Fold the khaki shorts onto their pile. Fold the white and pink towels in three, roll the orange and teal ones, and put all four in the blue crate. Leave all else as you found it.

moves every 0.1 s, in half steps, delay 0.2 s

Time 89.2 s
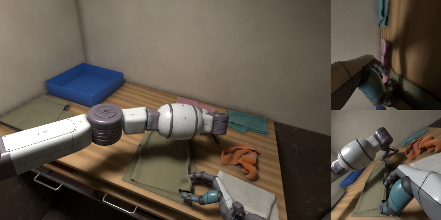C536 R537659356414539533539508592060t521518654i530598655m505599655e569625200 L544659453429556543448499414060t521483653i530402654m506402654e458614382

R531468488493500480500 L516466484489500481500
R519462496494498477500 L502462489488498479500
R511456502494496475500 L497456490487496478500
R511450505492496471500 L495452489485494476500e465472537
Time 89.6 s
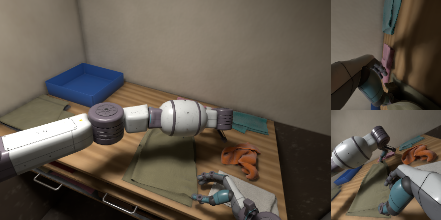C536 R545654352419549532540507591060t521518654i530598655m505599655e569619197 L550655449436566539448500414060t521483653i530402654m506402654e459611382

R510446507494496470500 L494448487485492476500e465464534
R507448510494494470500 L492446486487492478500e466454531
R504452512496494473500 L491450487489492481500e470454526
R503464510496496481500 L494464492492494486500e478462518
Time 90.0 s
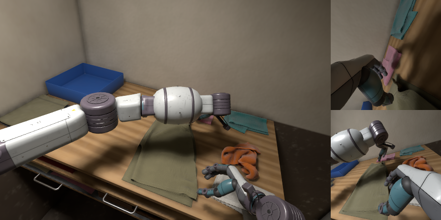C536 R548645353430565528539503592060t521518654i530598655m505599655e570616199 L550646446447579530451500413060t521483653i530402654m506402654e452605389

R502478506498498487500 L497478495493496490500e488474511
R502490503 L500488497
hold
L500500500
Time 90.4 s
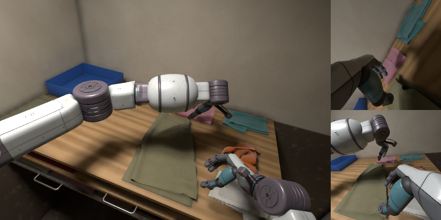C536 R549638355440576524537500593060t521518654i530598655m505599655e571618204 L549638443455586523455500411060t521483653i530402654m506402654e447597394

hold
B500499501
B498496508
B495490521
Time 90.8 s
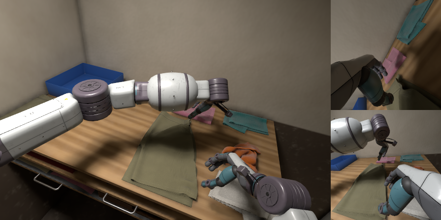C536 R549637355440576524537500593060t521518654i530598655m505599655e572619204 L549638443455587522455500411060t521483653i530402654m506402654e446597394

B491483537
B489476550
B487471561
L502500499 B485467569
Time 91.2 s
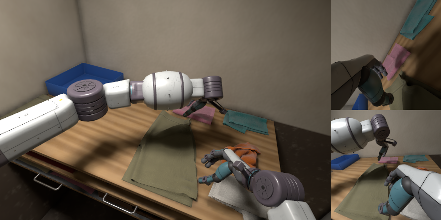C536 R546637359439576521531500595060t521518654i530598655m505599655e576618210 L540638448454587520460500408060t521483653i530402654m506402654e441597392

B484465574
B484465574
B485466571
B486469565
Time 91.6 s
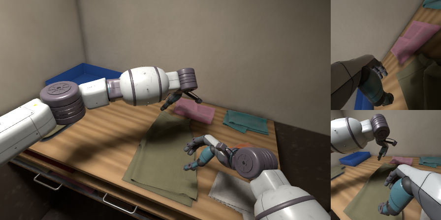C536 R532637373436576508512500599060t521518654i530598655m505599655e591619233 L509638459451587510479500402060t521483653i530402654m506402654e422597385

R500500500 B488474556
B490480544
B493486529
B497493514
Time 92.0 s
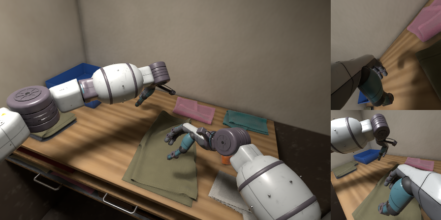C536 R517637382436576497495500600060t521518654i530598655m505599655e600619257 L480637463450587502496500400060t521483653i530402654m506402654e406597375

hold
hold
hold
hold
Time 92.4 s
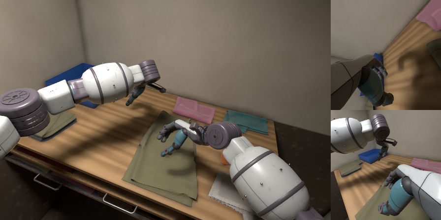C536 R511637386436576492488500599060t521518654i530598655m505599655e602618264 L468637463450587498503500400060t521483653i530402654m506402654e401597371

hold
hold
hold
hold
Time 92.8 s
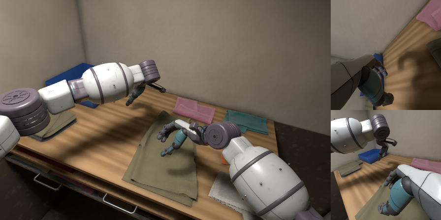C536 R510637386436576492488500599060t521518654i530598655m505599655e602618264 L467637463450587498503500400060t521483653i530402654m506402654e402597371

R506500501499502496500t500499500i500501500m500501500 L504500492500502497500t500501500i500499500m500499500
R512498504500504490500t500496500i500504500m500504500 L509500479498506494500t500504500i500496500m500495500
R525498507500508483500t500492500i500508500m500508500 L517498458497514490500t500508500i500492500m500492500
R534498510500510476500t500491500i500509500m500509500 L524498444497518482500t500509500i500491500m500491500
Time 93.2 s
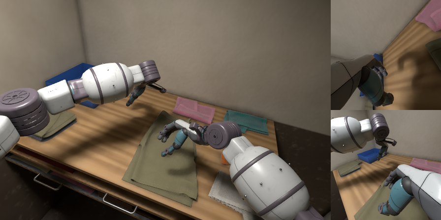C536 R511637386437578493489500599061t521517654i530599655m505599655e602618264 L468638462451587499502500400061t521483653i530401654m506401654e401597371

R541500513501514470500 L530502432495522479500
R545502515500514466500 L534504427494524477500e436520506
R546506516500514466500 L534506427494522477500e445520505
R545506515500512468500 L534506430495520479500
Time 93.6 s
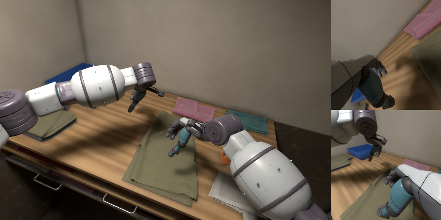C536 R520638389452588498498501600079t521509654i530608655m505608655e602617265 L474638450462592503488499401079t521491653i530392654m506392654e389600373

R539508514501512470500 L531510434493518480500
R536508513499510471500 L532510438493516480500
R534512513499508474500 L530514445493514480500
R531516512499508474500 L529514448494512482500
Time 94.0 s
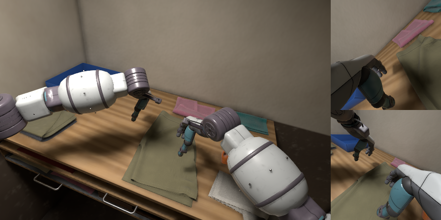C536 R530639392472596502507500600080t521508654i530608655m505608655e601618269 L482639436477597506473499404080t521492653i530392654m506392654e379605374

R530518511498506477500 L527516452494510485500e484526499
R527518510498504480500 L526518454494506485500e489524498
R524522510498502484500 L526522460495504486500
R520530508498500484500 L523528464495502486500
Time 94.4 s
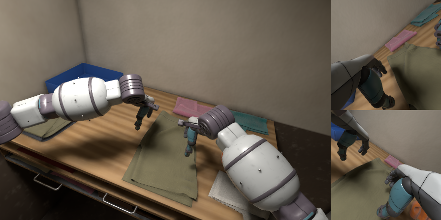C536 R537642395488599502512499599080t521508654i530608655m505608655e600620273 L488642425489599504465500406080t521492653i530392654m506392654e374612373

R516544506498500487500 L521542471495502489500
R513550505497500490500 L517552478496500491500
R508544504 L510546486
R505530504498500497500 L507530493498500497500
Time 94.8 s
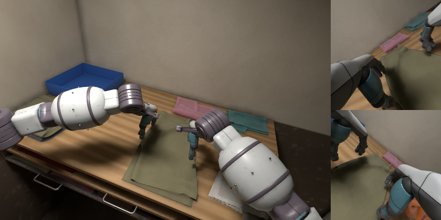C536 R541648396497600501513499599080t521508654i530608655m505608655e600622274 L493648418497600501464500407080t521492653i530392654m506392654e373619373

R503514500
hold
hold
hold
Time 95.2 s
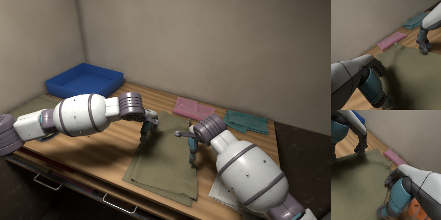C536 R543655397500600500513500599080t521508654i530608655m505608655e599624275 L495655416500600500464500407080t521492653i530392654m506392654e373624372

L500502500
Le507526495
Le516558488
Le526576484
Le531576481
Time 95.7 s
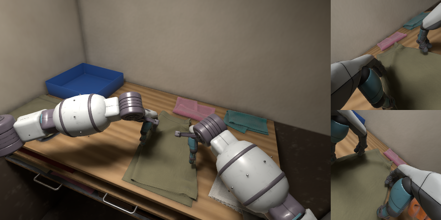C536 R543655397500600500513500599080t521508654i530608655m505608655e599623274 L495655416500600500464500407080t521492653i530392654m506392654e373626371

Le534574479
Le536570475
L499504498e539570472
Le542566470
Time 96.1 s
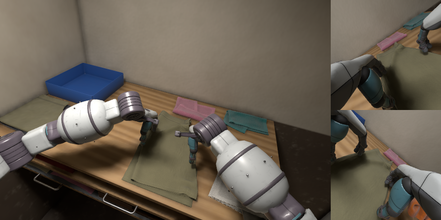C536 R543655397500600500513500599080t521508654i530608655m505608655e599624274 L495654416501600499464500407080t521492653i530392654m506392654e379641368

Le547562469
Le550558467
Le547548469
hold
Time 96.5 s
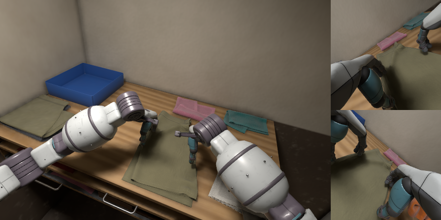C536 R543655397500600500513500599080t521508654i530608655m505608655e599623274 L495655416501600499464500407080t521492653i530392654m506392654e388656362

hold
hold
hold
hold
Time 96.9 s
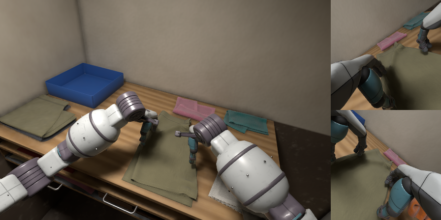C536 R543655397500600500513500599080t521508654i530608655m505608655e599623274 L495655416501600500464500407080t521492653i530392654m506392654e393662358

Re502492499
Re503484498
Re505474497
Re505472497
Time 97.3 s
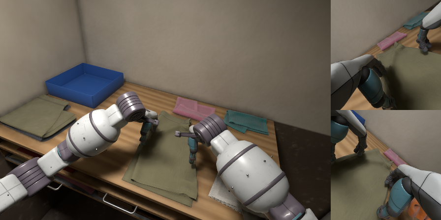C536 R543655397500600500513500599080t521508654i530608655m505608655e600623274 L495655416500600500464500407080t521492653i530392654m506392654e393662358

Re505474494
Re504478495
Re504478495
Re503476498
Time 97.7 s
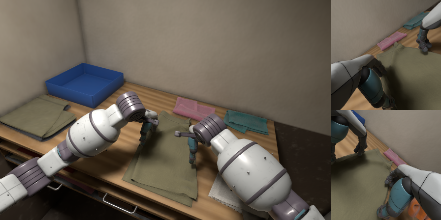C536 R543655397500600500513500599080t521508654i530608655m505608655e600618274 L495655416500600500464500407080t521492653i530392654m506392654e393662358

hold
Re502482499
hold
Re502480496
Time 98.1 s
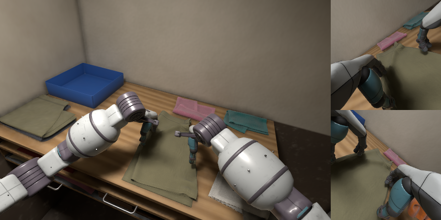C536 R543655397500600500513500599080t521508654i530608655m505608655e601614274 L495655416500600500464500407080t521492653i530392654m506392654e393662358

Re502480496
Re502480496
Re502480499
hold
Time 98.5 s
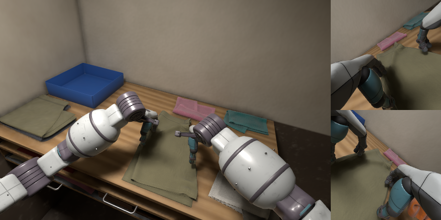C536 R543655397500600500513500599080t521508654i530608655m505608655e601609273 L495655416500600500464500407080t521492653i530392654m506392654e393661358

Re502482499
hold
Re502482496
hold
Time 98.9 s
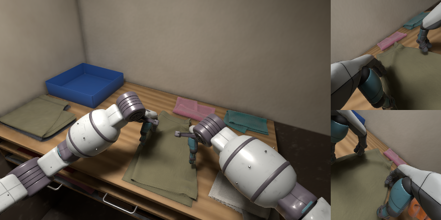C536 R543655397500600500513500599080t521508654i530608655m505608655e601606273 L495655416500600500464500407080t521492653i530392654m506392654e393662358

hold
hold
hold
L500500500
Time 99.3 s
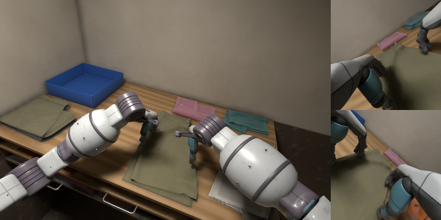C536 R543655397500600500513500599080t521508654i530608655m505608655e601604273 L495655416500600500464500407080t521492653i530392654m506392654e393661358

hold
L500502500
R500504500 L500504500e493498505
R498512501 L500512500e486494508
R497518500 L500518500e481492508
R496522501 L498522501e476490507
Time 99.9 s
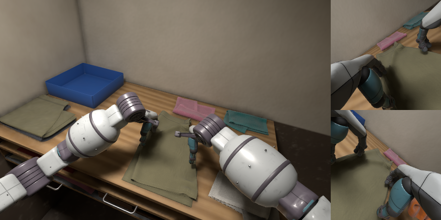C536 R543655397500600500513500599080t521508654i530608655m505608655e601604273 L495655416500600500464500407080t521492653i530392654m506392654e393661358

R497526502 L500526500e471486511
R497526502 L500528500e474490508
R497526500 L500528500
R497520500 L499520498
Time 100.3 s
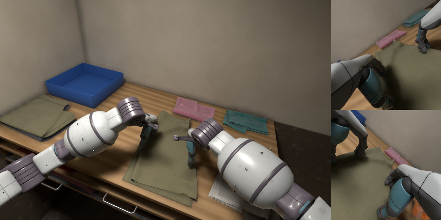C536 R542660397500600500513500599080t521508654i530608655m505608655e601605273 L495660416500600500464500407080t521492653i530392654m506392654e388659360

R498514501 L499512498
R498506501 L500508500
hold
hold
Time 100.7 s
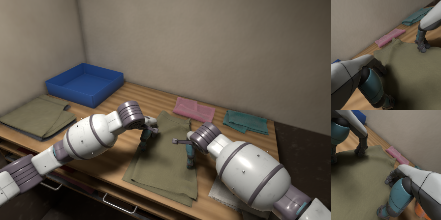C536 R541664397500600500513500599080t521508654i530608655m505608655e601606274 L495664416500600500464500407079t522492653i530392654m506392654e386660360

R500502500500500500500m501500500
Rt500502500i500498500m501498500 Lt500496500i500503500m500501500
R500504500t500505500i500495500m500495500 L498506501t500493500i500507500m500505500
R500506500t500504500 L498508501t500493500
Rt500504500i500495500m500495500 Lt500494500i500506500m500505500
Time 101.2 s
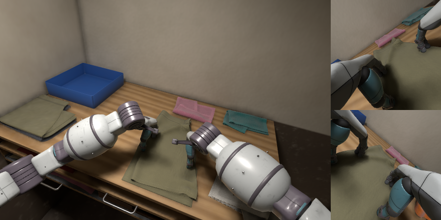C536 R541664397500600500513500599080t521508653i530608655m506608655e601606274 L495664416500600500464500407079t522492653i530392654m506392654e386660359

R501506502t500504500i500495500m500495500 Li500506500m500505500
R501506502i500495500m500495500 Lt500496500
Rt500504500i500495500m500495500 Lt500496500i500505500m500505500
Ri500495500m500495500 Lt500495500i500505500m500505500
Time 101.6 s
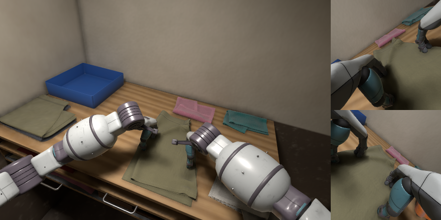C536 R541664397500600500513500599072t521511653i530603655m506604654e601606274 L495664416501600501464501407068t522486653i530399654m506397654e386660359

Rt501504500i500495500m500495500
Rt501504500i500495500m500495500 Lt500495500i500505500m500504500
Rt501505500i500495500m500495500 Lm500504500
Ri500495500m500495500 Lt500496500i500504500m500504500
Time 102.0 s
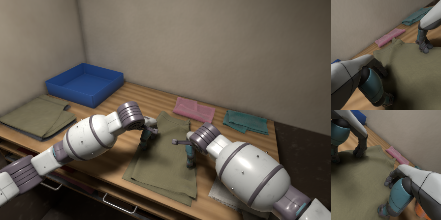C536 R541664397500600500513500599065t521513653i530598655m506599655e601606274 L495664416501600500464501407061t522484653i530403654m506401654e386660359

Rt500505500i500495500m500495500 Lt500495500i500504500m500504500
Rt500505500i500495500m500495500 Li500504500m500504500
Rt500505500i500495500m500495500 Lt500495500i500504500m500504500
Rt500505500i500494500m500495500 Lt500495500i500504500m500504500
